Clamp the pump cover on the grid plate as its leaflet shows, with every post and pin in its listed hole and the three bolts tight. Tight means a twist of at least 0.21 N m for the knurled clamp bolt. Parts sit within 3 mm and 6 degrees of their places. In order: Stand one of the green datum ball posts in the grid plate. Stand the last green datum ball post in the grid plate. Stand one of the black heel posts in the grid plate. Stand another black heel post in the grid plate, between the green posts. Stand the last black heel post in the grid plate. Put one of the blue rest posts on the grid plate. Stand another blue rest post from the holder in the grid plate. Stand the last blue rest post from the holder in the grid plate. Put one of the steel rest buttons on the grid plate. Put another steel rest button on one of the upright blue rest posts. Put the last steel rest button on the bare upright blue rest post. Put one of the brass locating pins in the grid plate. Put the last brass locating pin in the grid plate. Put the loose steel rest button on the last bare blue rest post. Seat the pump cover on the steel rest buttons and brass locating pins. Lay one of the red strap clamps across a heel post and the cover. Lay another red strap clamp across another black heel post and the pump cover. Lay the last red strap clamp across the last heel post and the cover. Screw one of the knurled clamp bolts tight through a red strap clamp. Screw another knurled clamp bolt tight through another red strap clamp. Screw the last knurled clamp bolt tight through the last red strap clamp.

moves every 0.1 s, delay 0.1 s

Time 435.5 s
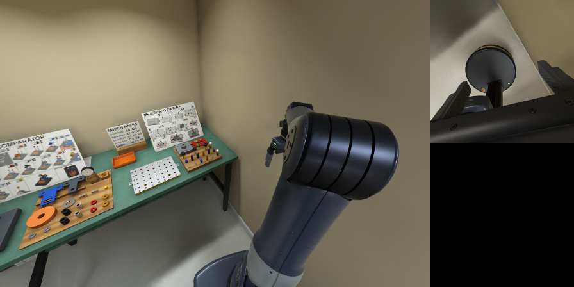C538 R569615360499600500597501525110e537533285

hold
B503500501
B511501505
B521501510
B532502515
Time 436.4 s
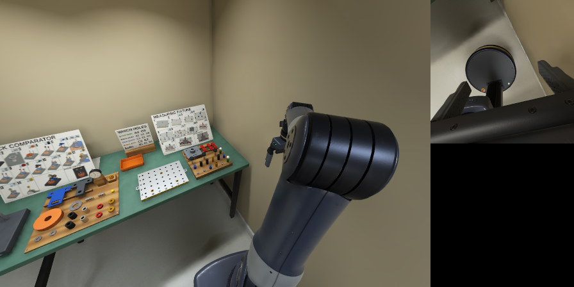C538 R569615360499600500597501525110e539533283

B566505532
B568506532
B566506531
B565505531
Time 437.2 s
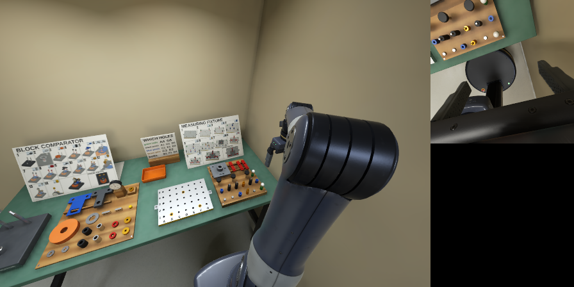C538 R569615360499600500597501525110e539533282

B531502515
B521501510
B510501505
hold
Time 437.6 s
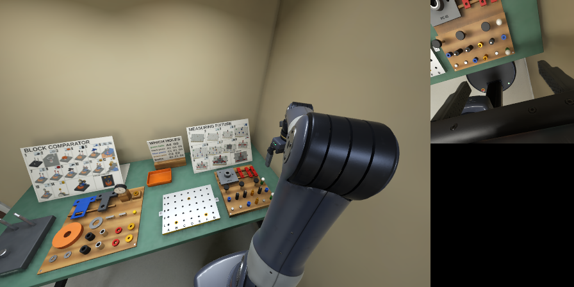C538 R569615360499600500597501525110e538533284

hold
hold
hold
R499510508500500500460
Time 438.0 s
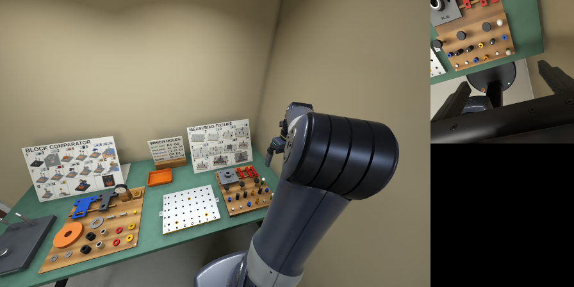C538 R569615360499600500597501525110e537533285

R497521517500500500460
R495531526500500500460
R495536530500499500460
R495541530501499500460
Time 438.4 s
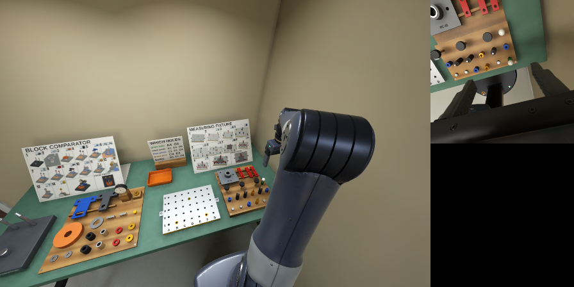C538 R568625369499600499597501525085e540535293

R495544528501500500460
R496546522501500499460
R497546514501499499464
R499538506
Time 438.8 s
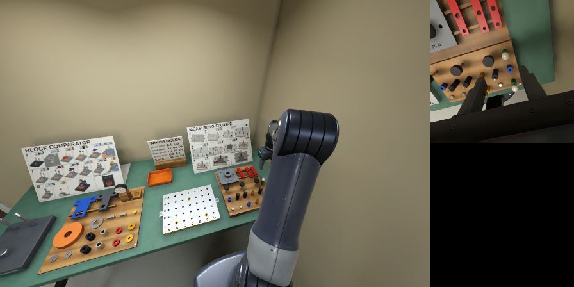C538 R566645379500600499597500526049e543542308

R500528502
R500514500
hold
R500500499
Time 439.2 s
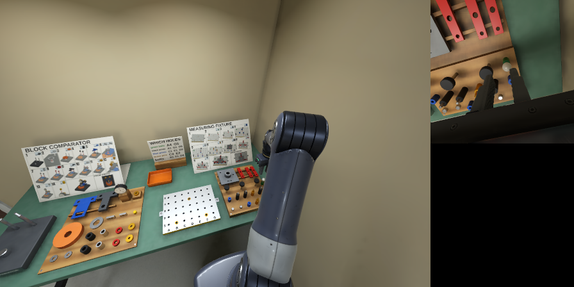C538 R566655381500600500596500527027e545546315

hold
R500501499
R502508498
R505516497499501501500
R507524497
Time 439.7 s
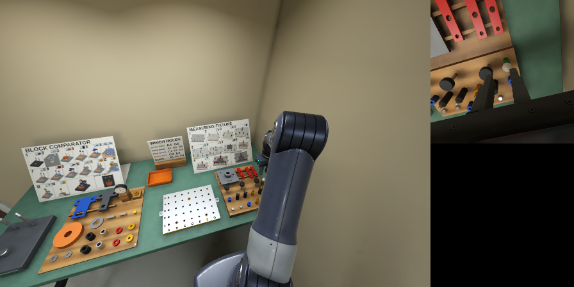C538 R566657380500600500596500527027e545547316

R506528497
R503530497
R501529499
R500523500
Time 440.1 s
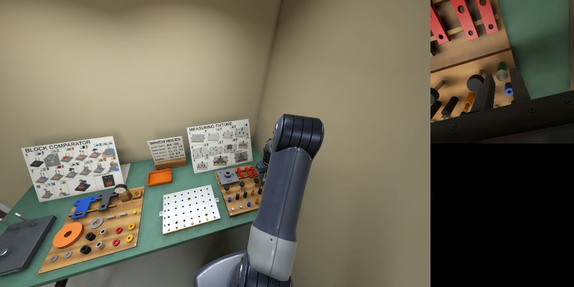C538 R568669379499600499597501526027e548552321

R500517499
R500508499
R500503500
hold
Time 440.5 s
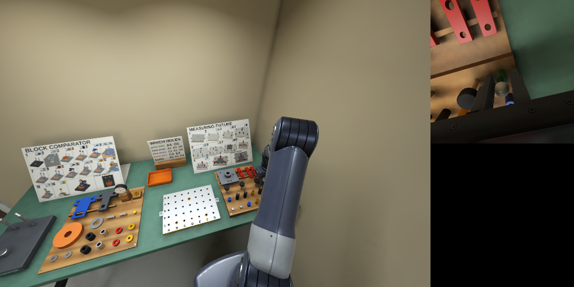C538 R568676379499600499597501526027e550555325

R500500499
R500500499500500500473
hold
hold
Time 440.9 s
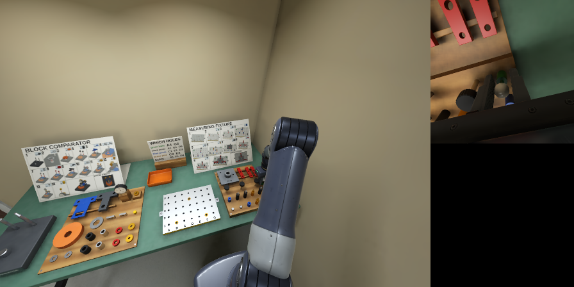C538 R568677379499600499597501526023e550555325

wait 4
R500499499
hold
R499499499
R499499499
hold
hold
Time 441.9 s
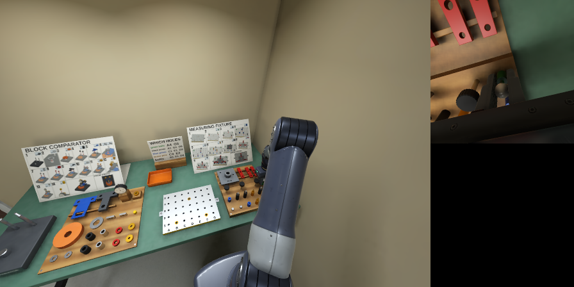C538 R568677379500600499597500526017e550555325

R500487499
R499473498
R496460498
R490455497
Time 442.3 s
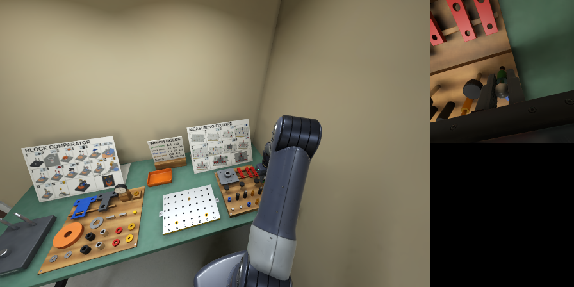C538 R568669379499600499597501526017e549553322

R475462494
R459473490
R449487488
R446495488
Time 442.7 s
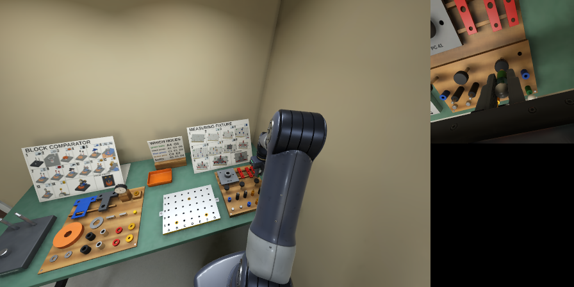C538 R555655376500600499597500526017e541544312

R446501488
R446504488
R447504488
R447504488
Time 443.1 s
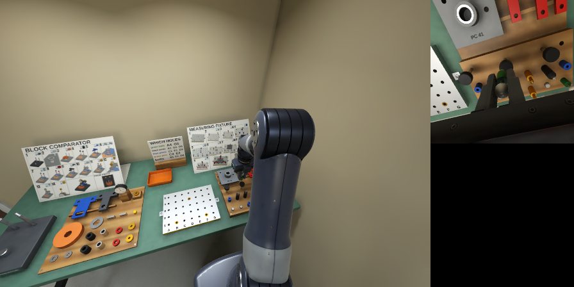C538 R532655371500600499597500526017e532541308

R446504488
R445504487
R447504488501500501500
R447504488
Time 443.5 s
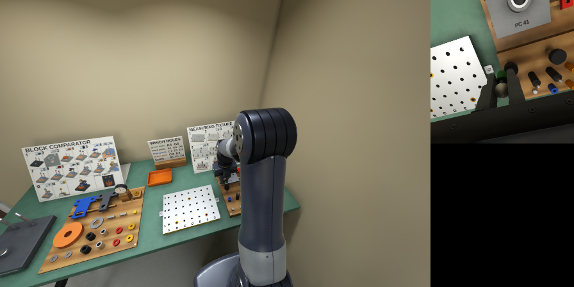C538 R508657366500600499597500526017e522540306

R446504488
R446504488
R446504488
R446504488
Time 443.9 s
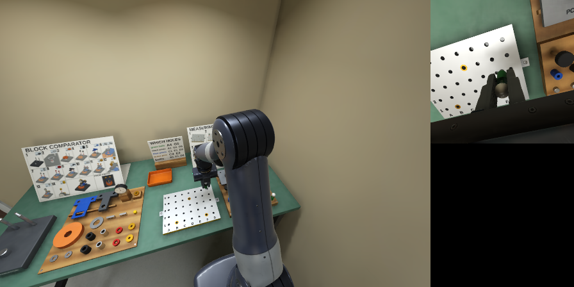C538 R485659360500600500597500526017e513541305

R447504488
R447504488
R448505489500499501500
R447507489
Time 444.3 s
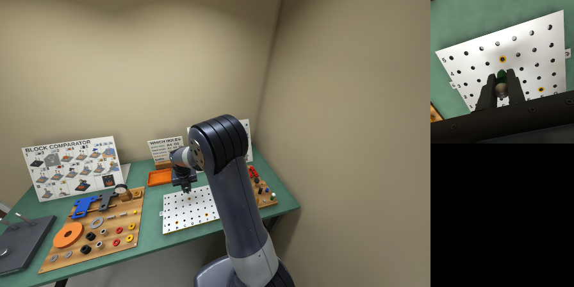C538 R462661355500600500597500526017e502545306

R450511489
R455516490
R470520493
R485520496
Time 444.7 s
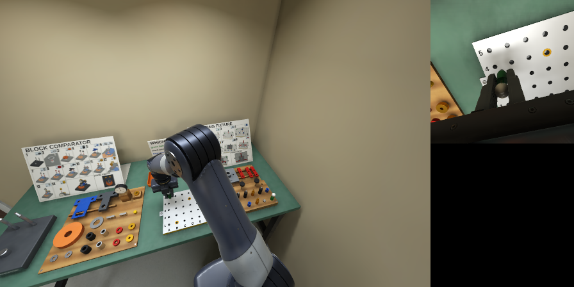C538 R441667351500600500596500526017e489551307

R495512499
hold
R501499500
hold
hold
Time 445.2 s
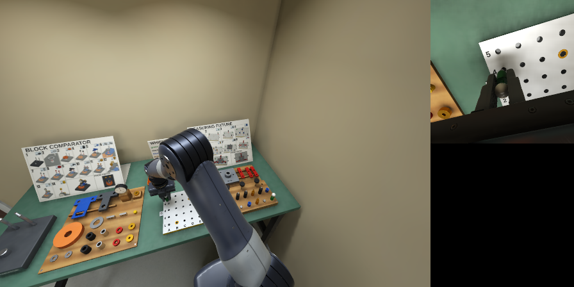C538 R438672350500600500596500526017e485555308

hold
R503499500
hold
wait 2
R502500497
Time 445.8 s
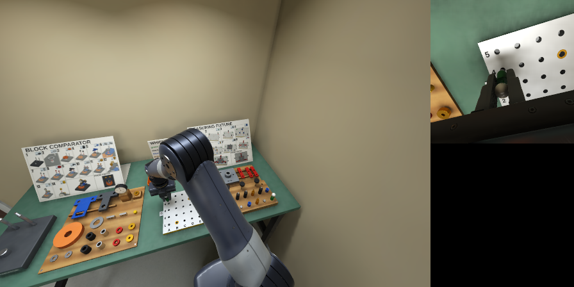C538 R439672350500600500596500526017e485555309

R502502496
R502503497
R501503499
R501504500
